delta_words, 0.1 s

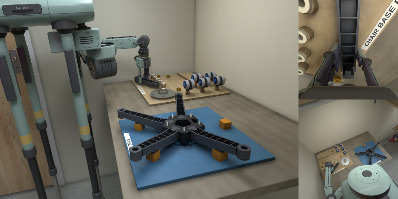R -61 374 1378, -8 99 10, -77 0 -63, 35. Base. Camera 419, -2 35 94, 100 6 0

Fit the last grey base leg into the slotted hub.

R right 4 up 15 near 9 ccw 1 close 35 B500500500
